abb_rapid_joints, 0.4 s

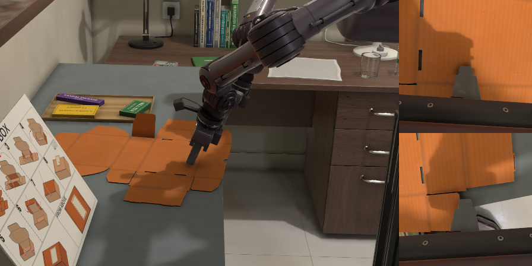R joints 66 44 -112 106 -33 -39 140, 427 -126 28, 38 12 -92, -8 -98 -16, 0. L joints 65 35 -106 91 -37 -29 131, 488 97 17, 34 -15 -93, -8 -99 13, 0. Torso joints 833. Base. Camera 349 1621 739, 7 -92 -39, -100 -9 2
T_ROB_R: MoveAbsJ [65.8,43.9,-111.9,105.8,-32.5,-39.4,140.4], vmax, fine, tool0;
T_ROB_R: g_MoveTo 0.0;
T_ROB_L: MoveAbsJ [65.2,35.0,-106.3,90.8,-37.4,-29.3,130.7], vmax, fine, tool0;
T_ROB_L: g_MoveTo 0.0;
Set_torso [832.6];
Set_base [0.0,0.0,0.0];

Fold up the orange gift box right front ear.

T_ROB_R: MoveAbsJ [66.7,48.4,-111.9,109.9,-21.7,-32.1,137.0], vmax, fine, tool0;
T_ROB_L: MoveAbsJ [64.2,34.0,-107.0,88.5,-35.8,-28.4,129.5], vmax, fine, tool0;
Set_torso [831.7];
